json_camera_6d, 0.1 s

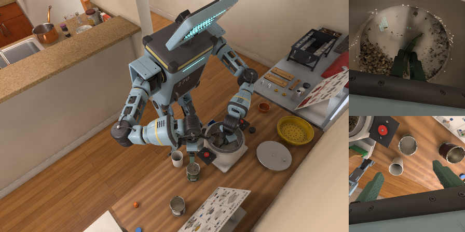R 87 168 1004, 7 61 79, -5 79 -61, 100. L 317 161 1272, 7 61 79, 39 71 -59, 13. Base. Camera 1209, -7 -61 -79
{"right": {"position": [0.087, 0.168, 1.004], "rotation": [0.996, -0.007, -0.085, -0.046, 0.789, -0.612], "gripper": 0.100}, "left": {"position": [0.317, 0.161, 1.272], "rotation": [0.917, -0.348, 0.194, 0.393, 0.708, -0.587], "gripper": 0.013}, "base": [0.000, 0.000, 0.000]}

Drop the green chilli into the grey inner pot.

{"right": {"position": [0.087, 0.168, 1.004], "rotation": [0.996, -0.007, -0.084, -0.046, 0.789, -0.612], "gripper": 0.100}, "left": {"position": [0.318, 0.162, 1.274], "rotation": [0.917, -0.349, 0.194, 0.393, 0.707, -0.587], "gripper": 0.011}, "base": [0.000, 0.000, 0.000]}
